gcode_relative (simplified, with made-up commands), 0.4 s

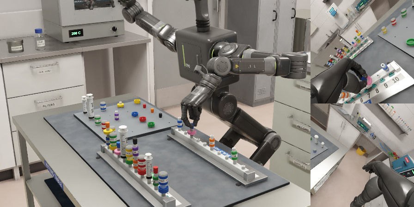R 369 -395 1273, 0 0 -100, 100 0 0, 96, tips 15 -12 123, 21 106 124, 4 106 125, -13 107 122, -28 104 102. L 426 473 950, 3 5 -100, -100 0 -3, 4, tips 14 -35 124, 24 -52 125, 6 -55 125, -10 -43 56, -22 -42 51. Base. Camera 1241 1654 1534, -46 -82 -33, -87 50 -2

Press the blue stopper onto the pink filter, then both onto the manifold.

T1 G91 G1 X-1.6 Y-1.7 Z0.0
T2 G91 G1 X-1.8 Y-0.3 Z-13.3 A-0.2 B1.0 C0.0 S0.0
